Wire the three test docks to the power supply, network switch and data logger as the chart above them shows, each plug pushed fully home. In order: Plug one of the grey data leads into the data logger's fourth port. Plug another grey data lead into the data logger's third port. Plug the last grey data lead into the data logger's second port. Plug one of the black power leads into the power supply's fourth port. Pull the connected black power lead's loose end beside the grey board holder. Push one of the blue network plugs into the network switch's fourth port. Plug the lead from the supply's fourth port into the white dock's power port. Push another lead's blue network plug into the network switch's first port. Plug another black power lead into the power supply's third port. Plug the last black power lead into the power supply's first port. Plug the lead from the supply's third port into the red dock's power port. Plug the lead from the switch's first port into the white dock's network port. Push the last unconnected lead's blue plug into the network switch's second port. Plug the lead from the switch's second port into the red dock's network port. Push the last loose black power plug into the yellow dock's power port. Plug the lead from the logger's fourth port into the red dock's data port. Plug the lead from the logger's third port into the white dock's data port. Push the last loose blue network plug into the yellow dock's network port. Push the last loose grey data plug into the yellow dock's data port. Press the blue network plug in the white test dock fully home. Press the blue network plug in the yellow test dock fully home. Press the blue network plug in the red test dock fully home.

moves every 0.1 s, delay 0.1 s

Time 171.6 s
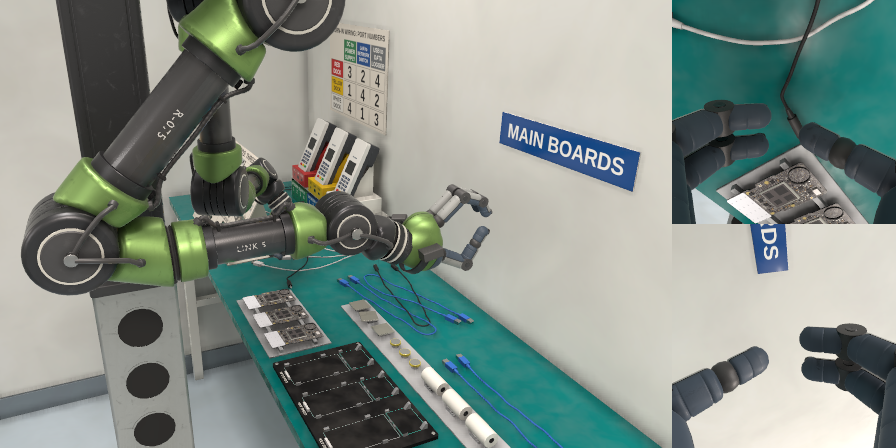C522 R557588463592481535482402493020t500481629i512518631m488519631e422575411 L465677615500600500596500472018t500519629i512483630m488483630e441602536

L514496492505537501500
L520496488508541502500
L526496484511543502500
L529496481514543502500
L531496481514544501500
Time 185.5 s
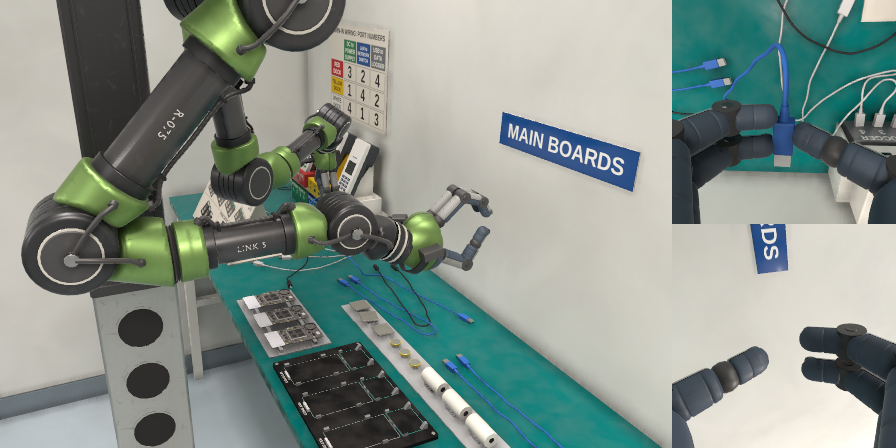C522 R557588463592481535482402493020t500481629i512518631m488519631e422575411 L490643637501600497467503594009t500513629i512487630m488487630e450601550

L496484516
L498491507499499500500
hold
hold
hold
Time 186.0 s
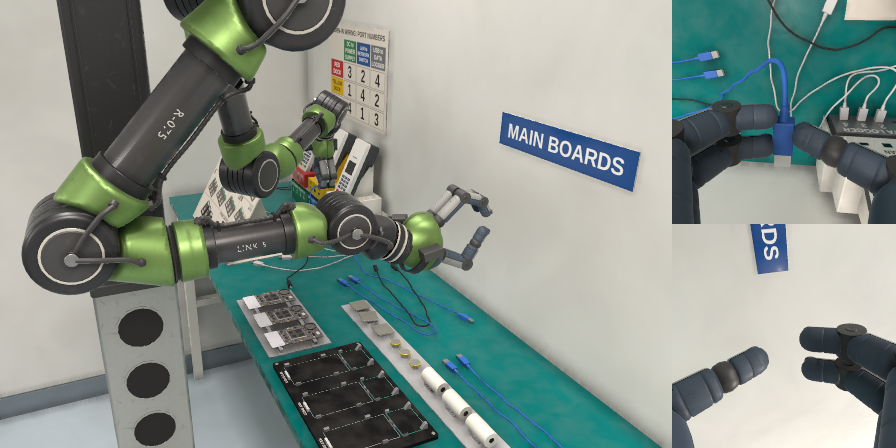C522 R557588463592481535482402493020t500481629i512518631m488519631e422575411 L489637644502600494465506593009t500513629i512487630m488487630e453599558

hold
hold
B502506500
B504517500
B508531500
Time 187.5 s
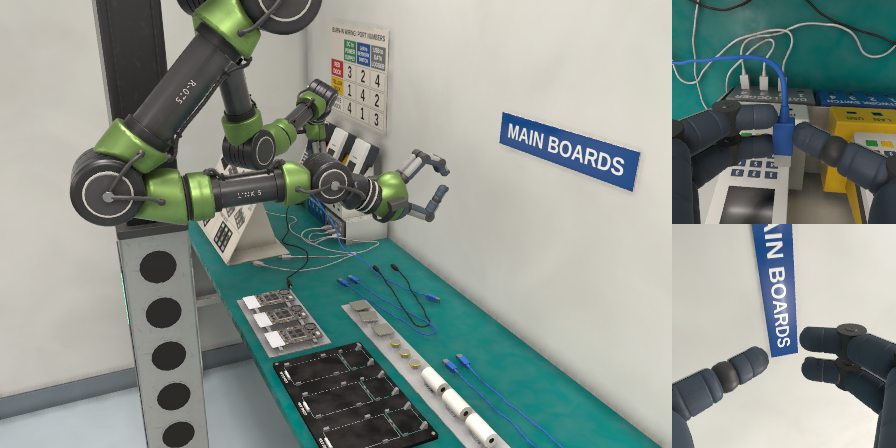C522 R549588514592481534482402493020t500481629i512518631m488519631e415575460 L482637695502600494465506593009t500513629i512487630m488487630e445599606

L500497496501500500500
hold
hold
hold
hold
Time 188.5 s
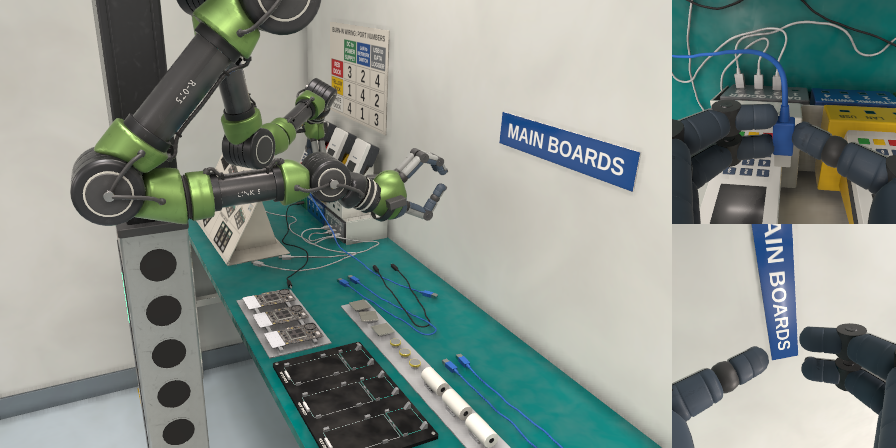C522 R549588515592481535482402493020t500481629i512518631m488519631e414575462 L481637695502600494465506593009t500513629i512487630m488487630e445599609

hold
hold
L481502506
L464506512
L460520520
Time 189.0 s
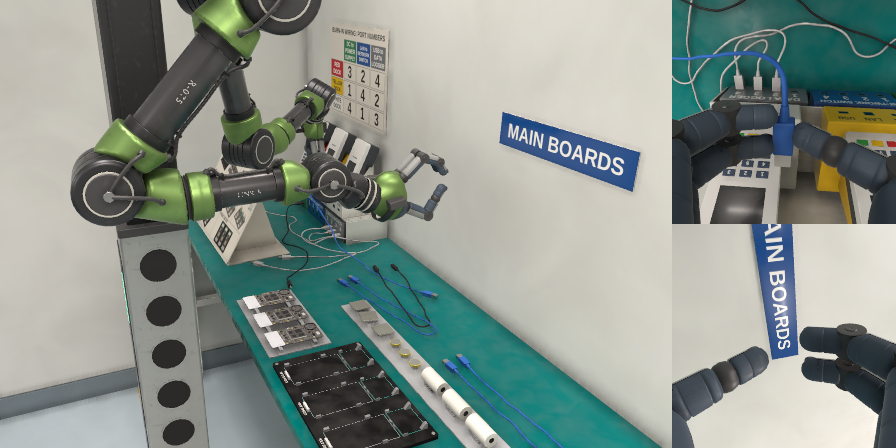C522 R549588514592481535482402493020t500481629i512518631m488519631e414575462 L479637696502600495465506593009t500513629i512487630m488487630e444599609

L470536525
L488553525500499500500
L502562523501499500500i500506496m500504498
L511567519t500495498m500505498
L513568515t500494497i500507495m500505497
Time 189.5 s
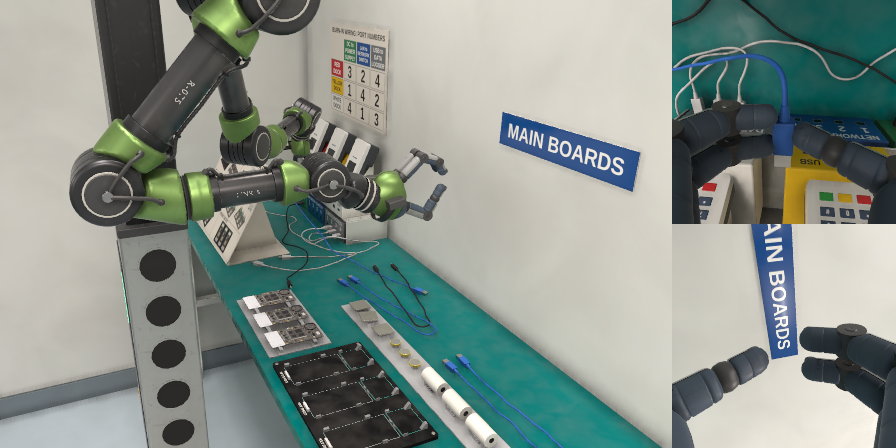C522 R548588514592481535482402493020t500481629i512518631m488519631e414575462 L470656706502600494464506593009t500513629i512487630m488487630e443598612

L511568511i500507496
L508565508
L507557505
L507546502
L506529500
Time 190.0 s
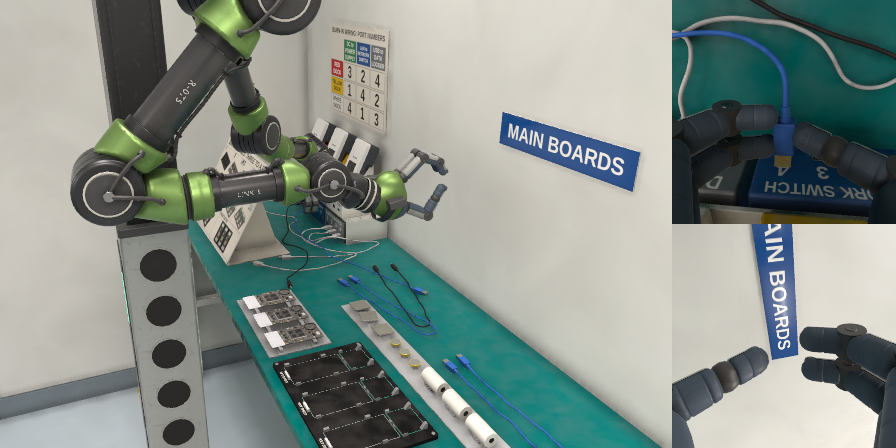C522 R549588514592481535482402493020t500481629i512518631m488519631e414575462 L474683711501600494464506593009t500513629i512488630m488488630e448594623

hold
hold
hold
hold
hold
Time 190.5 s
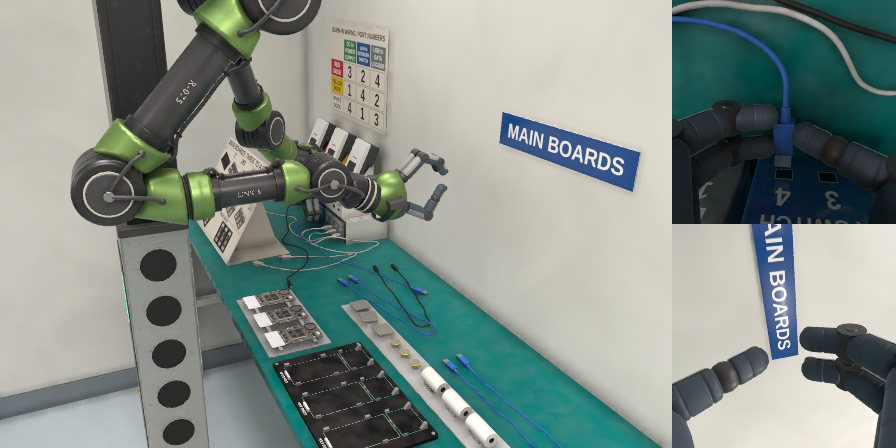C522 R549588514592481535482402493020t500481629i512518631m488519631e414575462 L475688711502600495464505593009t500513629i512488630m488488630e450592627

L503500502501499499500
L506501504501499498500t500495498i500505497m500504498
L508501504
L508500503501500499500t500496498m500503498
L506499502m500503499
L505498502
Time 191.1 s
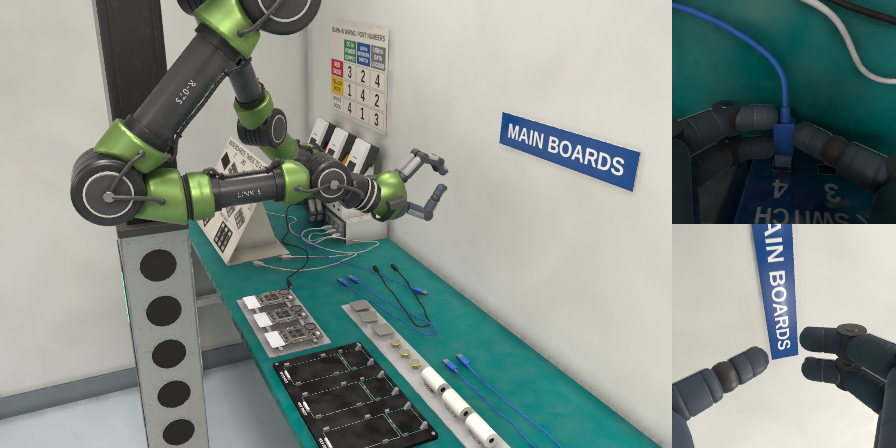C522 R549588515592481535482402493020t500481629i512518631m488519631e414575462 L477689712503600496463505593009t500514629i512487630m488488630e451591629

L504498501
hold
hold
L501499500
Li500504498
hold
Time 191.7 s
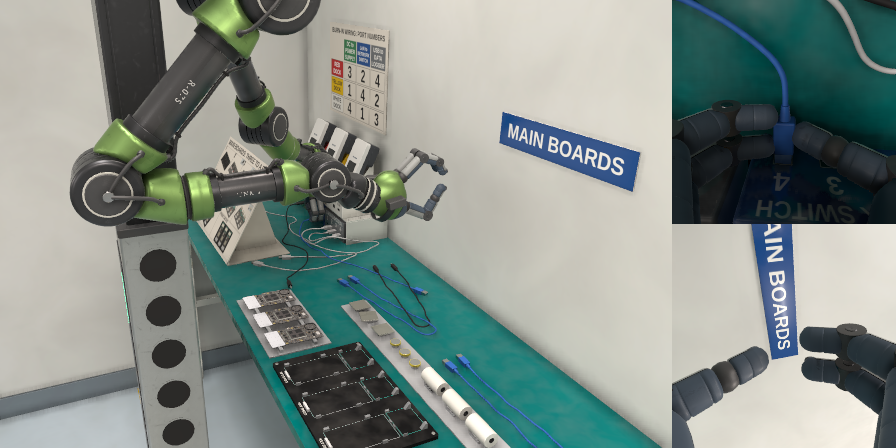C522 R548588514592481535482402493020t500481629i512518631m488519631e414575462 L479689713503600496463505593009t500514629i512487630m488487630e452590630

L502499500t500493496i500507496m500505497
L504498501501501498500t500488493i500510494m500509495
L506498502502501496500i500511494
L506498503502501495500m500509495
L507497503502501496500
L509497504
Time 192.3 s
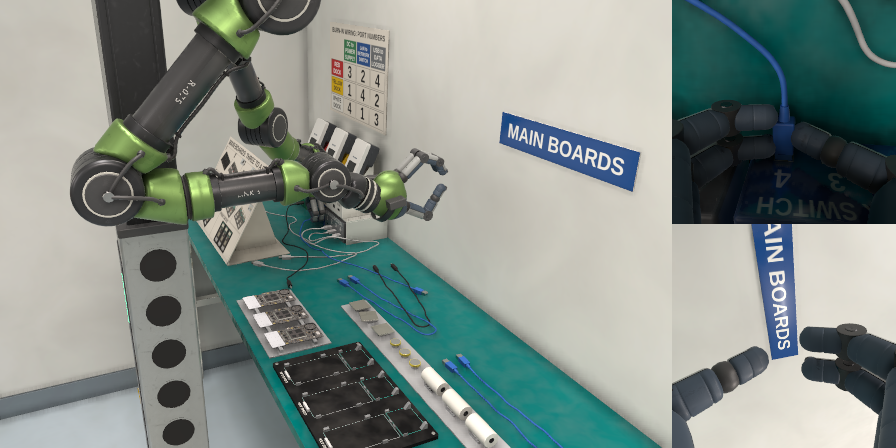C522 R548588514592481535482402493020t500481629i512518631m488519631e414575462 L480689713506600497464505593008t500513629i512487630m488488630e451591629

L510497504
L511497505
L510498504
L509497504
Lt500488492i500510495
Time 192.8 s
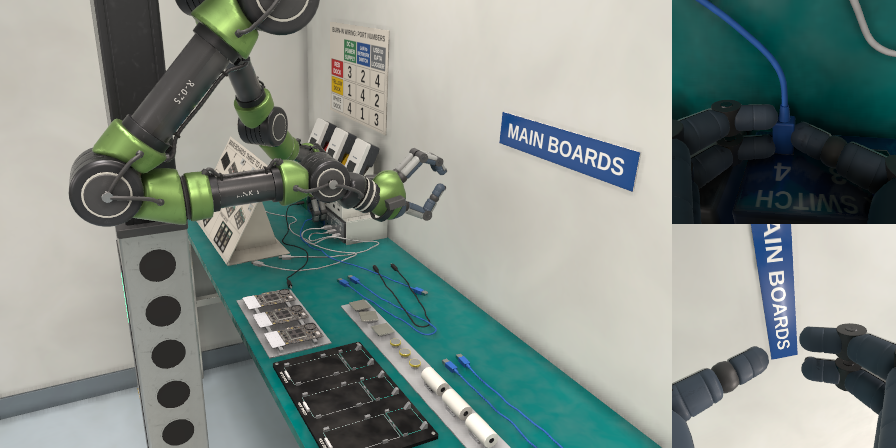C522 R548588514592481535482402493020t500481629i512518631m488519631e414575462 L481689714508600498465505594008t500513629i512487630m488488630e452590629

hold
hold
L504498502
L500499500
L498499499
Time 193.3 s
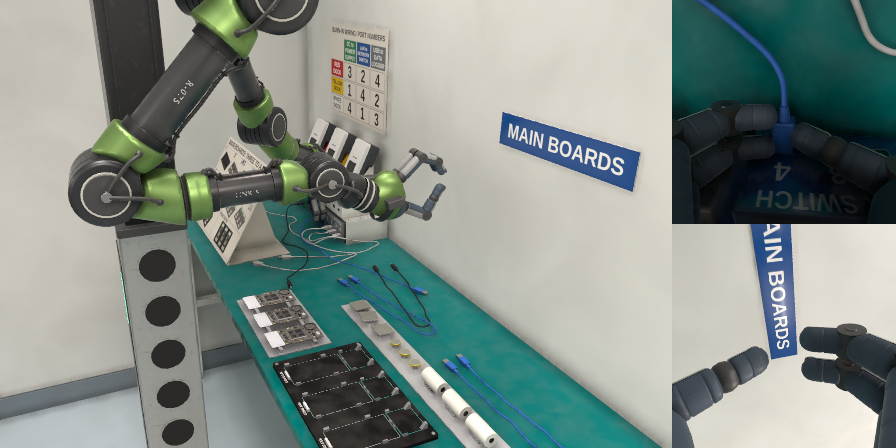C522 R548588514592481535482402493020t500481629i512518631m488519631e414575462 L481689714509600499465505594008t500512628i512487630m488488630e452590629

L498499499
hold
hold
hold
Lt500491495i500508497m500507497
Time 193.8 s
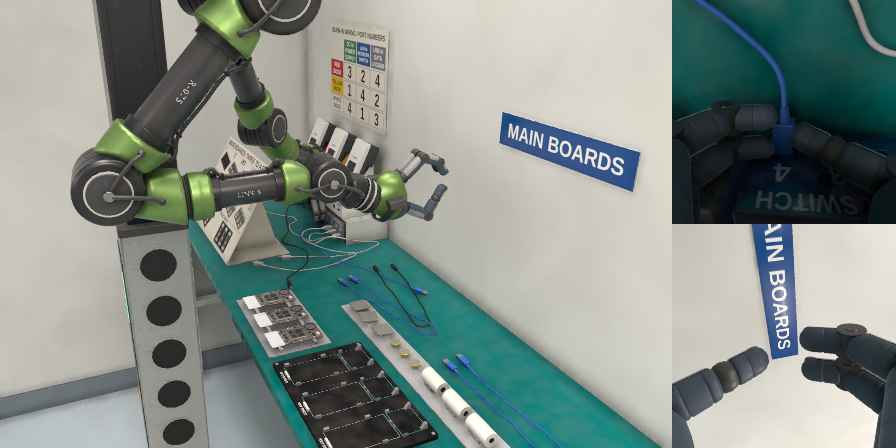C522 R549588514592481534482402493020t500481629i512518631m488519631e414575462 L481689714509600499465504594008t500512628i512487630m488488630e451591628

Lt500497498i500503499m500503499
Lt500501500i500499500m500499500
Lt500502500i500498500m500498500
Lt500503500i500496500m500497500
Lt500504500i500496500m500496500
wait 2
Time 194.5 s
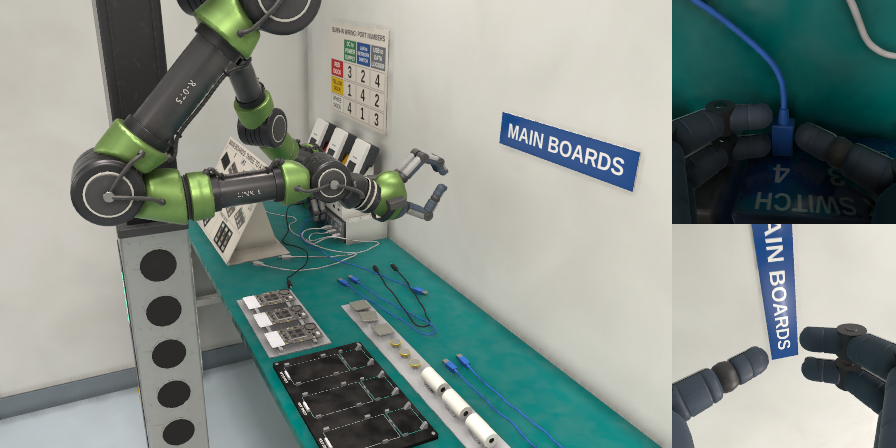C522 R549588514592481535482402493020t500481629i512518631m488519631e414575462 L480689714508600499465504594016t500517629i512483630m488484631e451591629

L499498499t500502500
L496495498t500501501m500499500
L493490496t500501501
L487483493
L485478492
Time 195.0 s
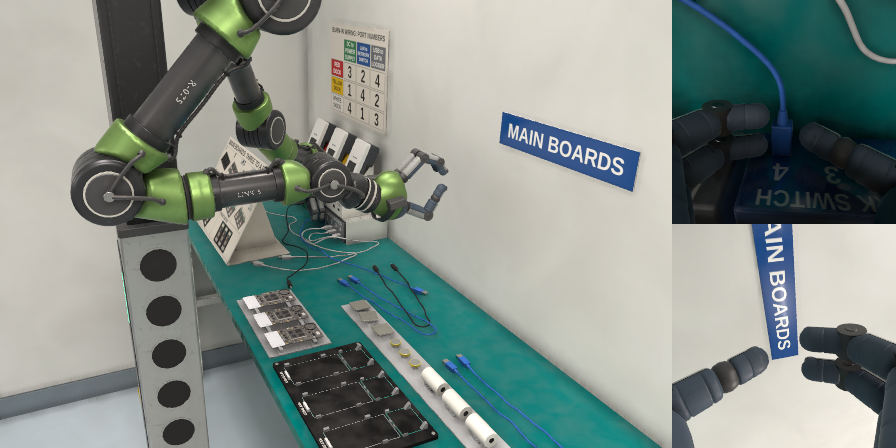C522 R549588515592481535482402493020t500481629i512518631m488519631e414575462 L479687713508600498465504594020t500519629i512482630m488482631e450592627

L487481493
hold
L497496498
hold
hold
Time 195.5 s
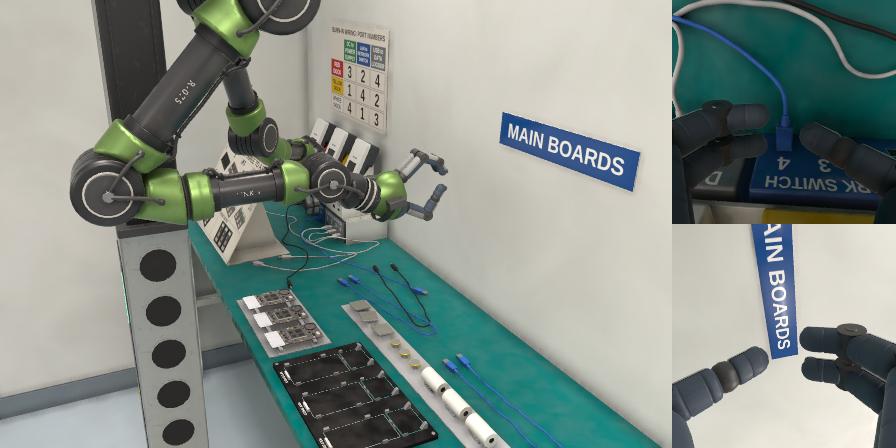C522 R549588514592481535482402493020t500481629i512518631m488519631e414575462 L475682711508600499465504594020t500519630i512482630m488482631e446595621

hold
L501485487500505500500
L504471474500510501500
L509460459500515501500
L513458451501515501500
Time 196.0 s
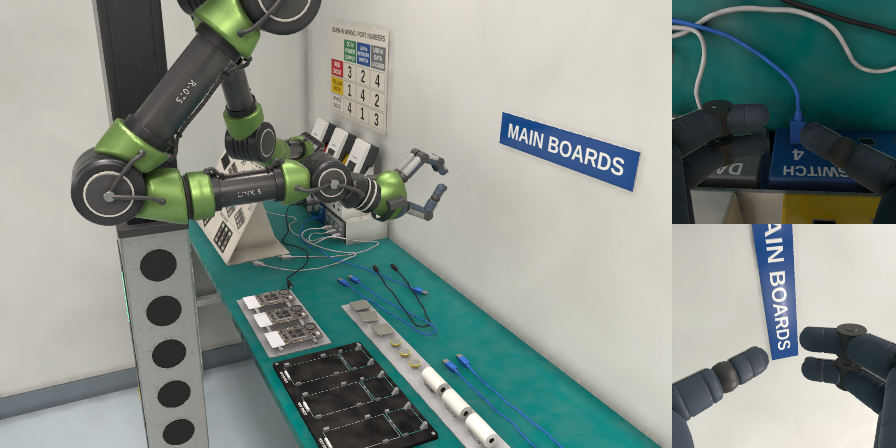C522 R549588515592481535482402493020t500481629i512518631m488519631e414575462 L476678708508600498469504595020t500519630i512482630m488482631e445597616

L517460444501515501500
L518464441500515501500
L518469438500515501500
L517474436499514501500
L515479434500513501500
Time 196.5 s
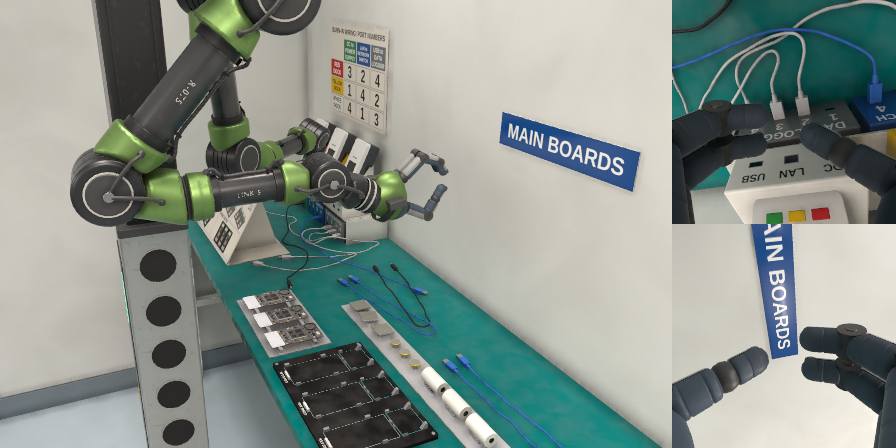C522 R549588514592481535482402493020t500481629i512518631m488519631e414575462 L483661684506600498492502600020t500519630i512482630m488482631e437602596

L513483432500513501500
L512488431500514501500
L511492430499514501500
L509496429499513500500
L508500429499513500500
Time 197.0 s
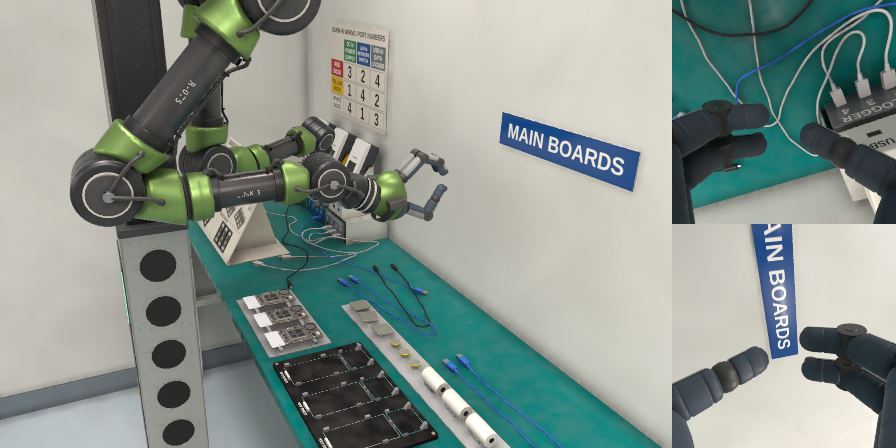C522 R549588514592481535482402493020t500481629i512518631m488519631e414575462 L489655656503600498512502599020t500519630i512482630m488482631e425601580

L506504429500513500500
L505507429500513501500
L503511430500512501500
L502514430500512500500
L500518431500512500500
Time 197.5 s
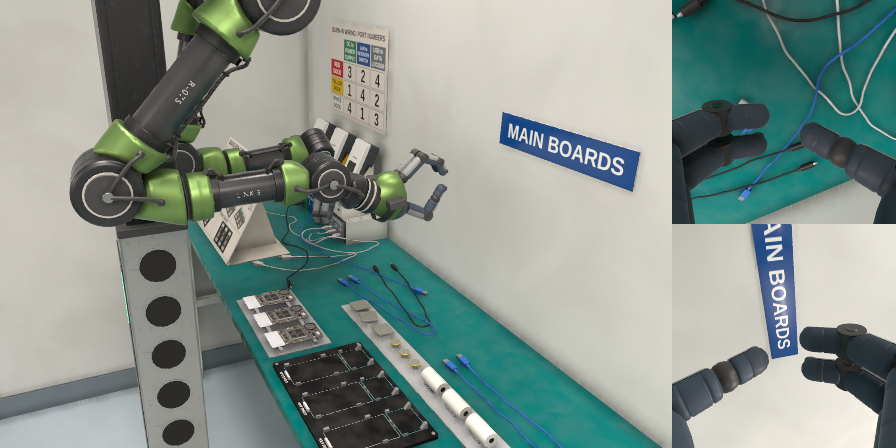C522 R549588514592481535482402493020t500481629i512518631m488519631e414575462 L492657629502600499528501596020t500519630i512482630m488482631e408598576

L499521432500512500500
L497524433499512501500
L496527435499512500500
L495529438500512501500
L494531442500512500500
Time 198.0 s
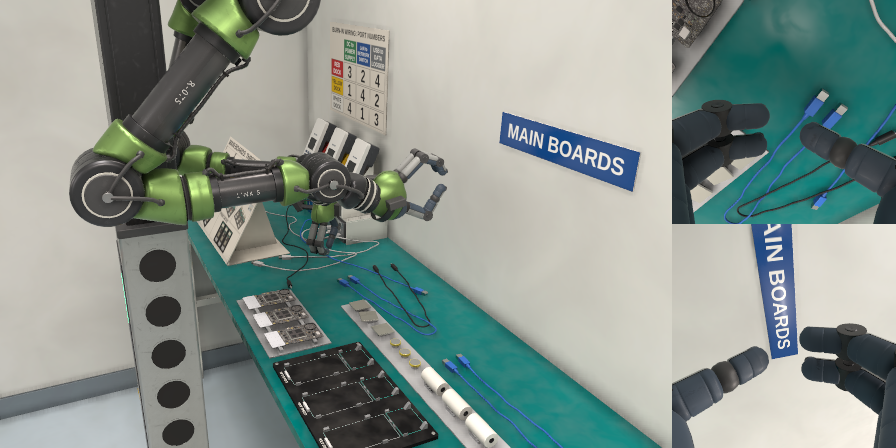C522 R548588514592481535482402493020t500481629i512518631m488519631e414575462 L491666598501600499545500589020t500519630i512482630m488482631e399595590

L495530451500512501500
L495528462500511501500
L497519476499508501500
hold
L499503496
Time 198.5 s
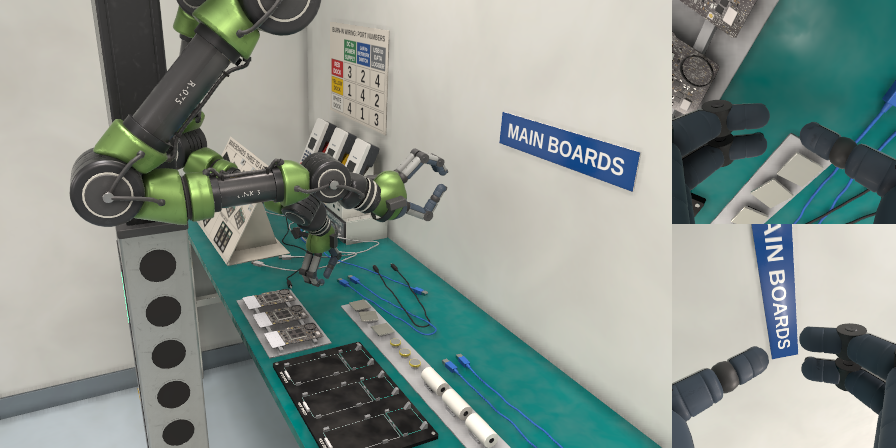C522 R549588514592481535482402493020t500481629i512518631m488519631e414575462 L490677582500600501558500581020t500519630i512482630m488482631e404597601

hold
hold
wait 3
L501501500
hold
hold
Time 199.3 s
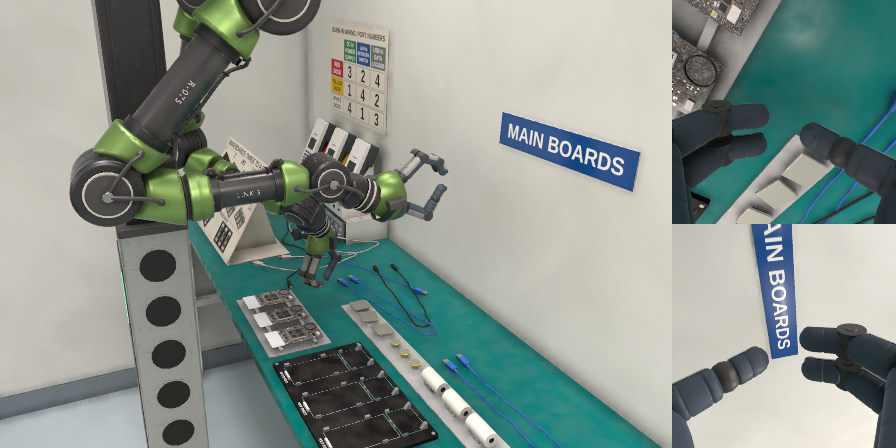C522 R549588514592481535482402493020t500481629i512518631m488519631e414575462 L490678581500600499559501581020t500519630i512482630m488482631e404597601

hold
R500499500 L500499500
R500495500e500495500 L500495500e499494501
R500487500e500487500 L500486500e499486501
R500478500e500478500 L500478500e499478501
R500473500e500474500 L500473500e499474501
R500473500e500473500 L500474500e500473501
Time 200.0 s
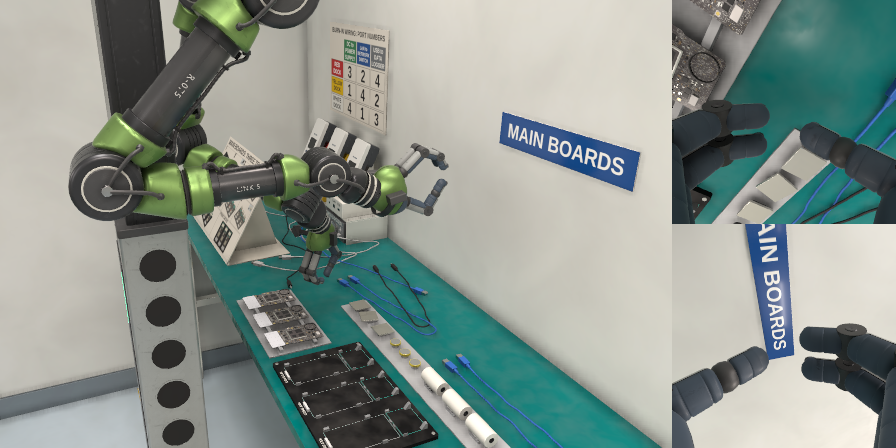C522 R549586514592481535482402493020t500481629i512518631m488519631e414571462 L490675581500600499559500581020t500519630i512482630m488482631e404593601

R500479500e500478500 L500479500e500478500
hold
hold
hold
hold
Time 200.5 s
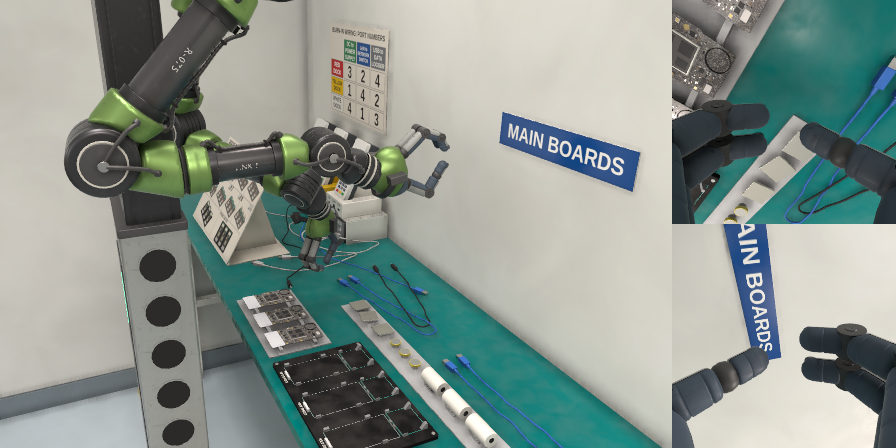C522 R548577514592481535482402493020t500481629i512518631m488519631e414564462 L490666581500600500559500581020t500519630i512482630m488482631e405585601

B500505501
B500516502
B500530503
B500543504
B500552505
B499558506
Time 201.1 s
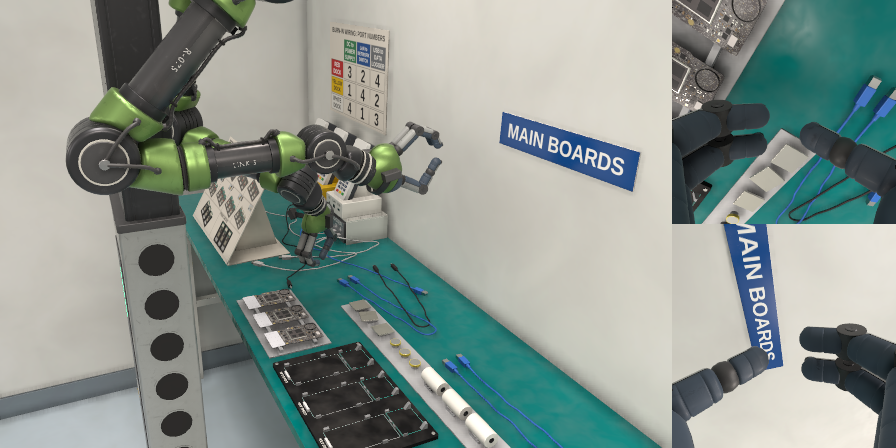C522 R546577520592481535482402492020t500481629i512518631m488519631e411564471 L487666587500600500558500581020t500519630i512482630m488482631e400585611

L499500502500500499500 B499560506
B499558506
B500550505
B500539504
B500527502
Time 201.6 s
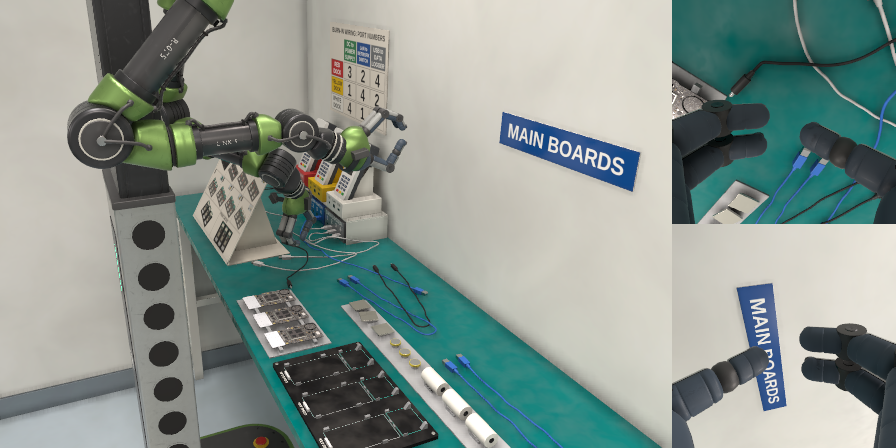C522 R532577555591481537482402493020t500481629i512518631m488519631e400564498 L472666620501600499556500583020t500519630i512482630m488482631e386585637

hold
hold
hold
hold
hold
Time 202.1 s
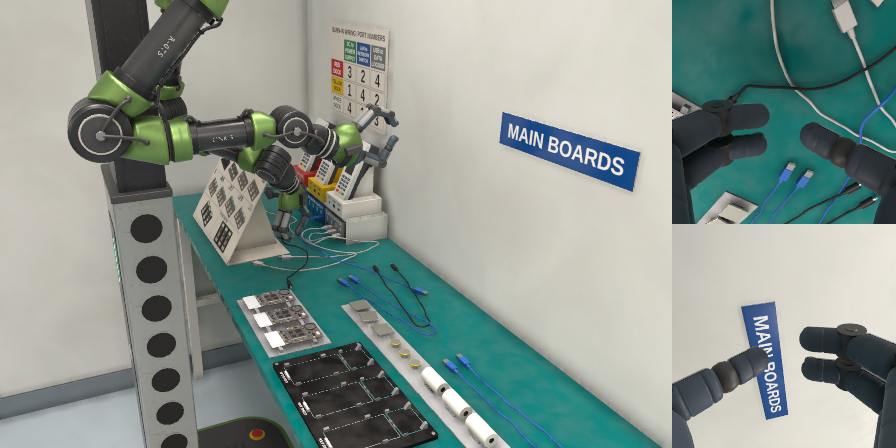C522 R530577560591481537482402492020t500481629i512518631m488519631e397564505 L469666625501600500556500583020t500519630i512482630m488482631e384586643

hold
hold
hold
hold
hold
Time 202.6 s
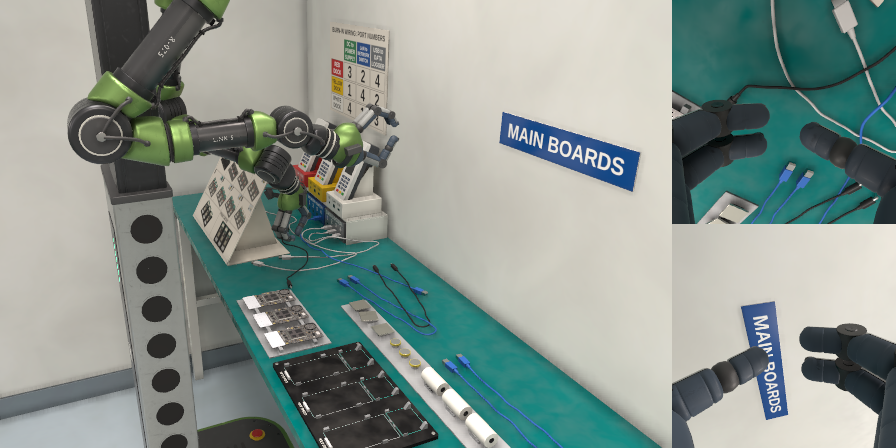C522 R530577560591481538482402493020t500481629i512518631m488519631e398564504 L469666625501600500556500583020t500519630i512482630m488482631e383585643

hold
B499503500
B497508500
B497509500
hold
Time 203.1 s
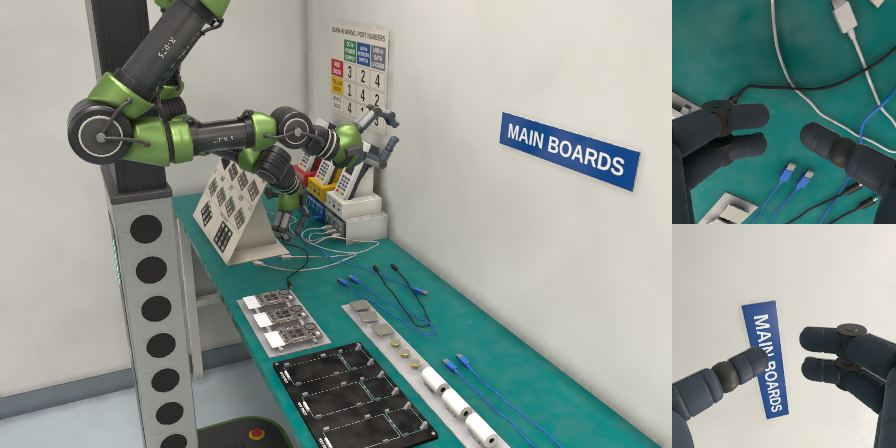C522 R530577560591481537483402492020t500481629i512518631m488519631e397564505 L469666625500600500556500583020t500519630i512482630m488482631e382585644

hold
hold
hold
hold
hold
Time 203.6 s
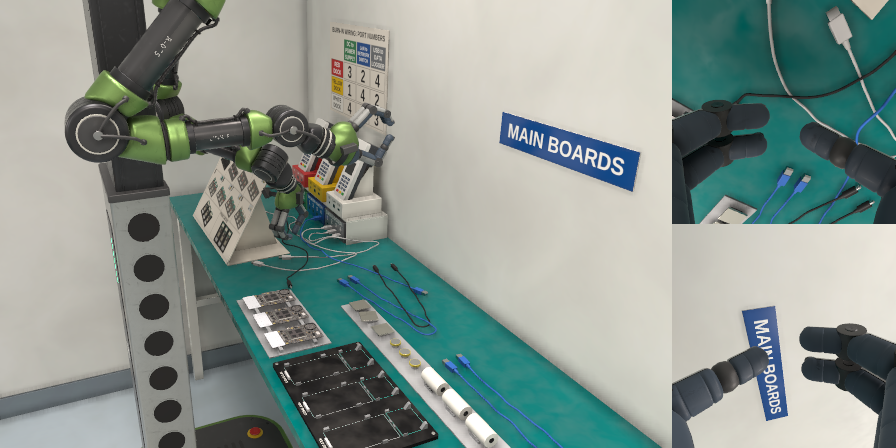C522 R528577562591481537482402493020t500481629i512518631m488519631e396564506 L467666627501600500556500583020t500519630i512482630m488482631e381585645

hold
hold
hold
hold
hold
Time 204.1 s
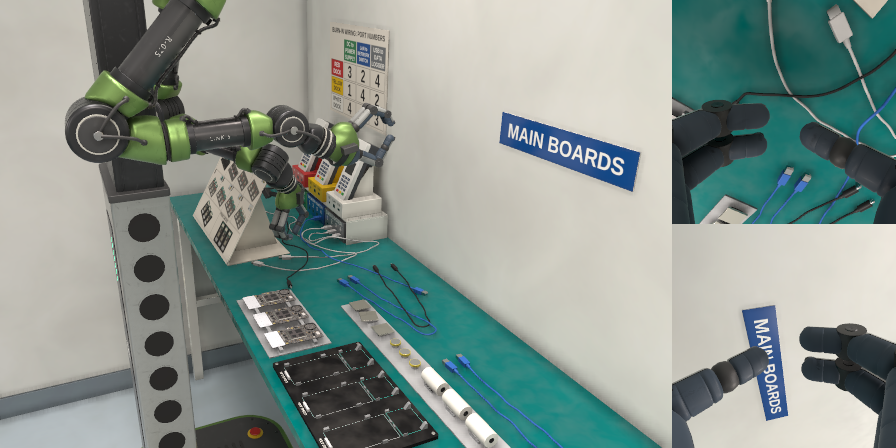C522 R528577562591481537482402492020t500481629i512518631m488519631e396564506 L467666627501600500556500583020t500519630i512482630m488482631e381585645

L500501491500510500500
L500503481500520500500
L499506469500530500500
L499509461500534500500
L499511458500535500500
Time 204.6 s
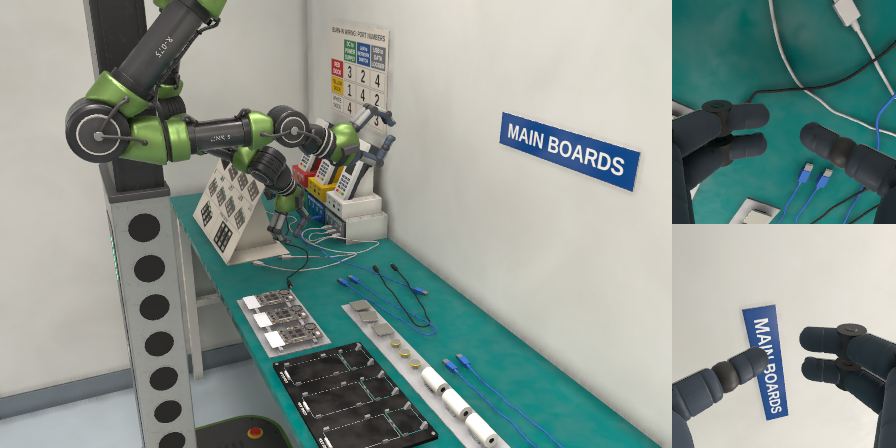C522 R528577562591481537482402492020t500481629i512518631m488519631e396564506 L467667622500600500570500572020t500519630i512482630m488482631e382585647

L499514460500534500500
L499517467499529500500
L499518476499524501500
L499513486499515500500
L500507494499508500500
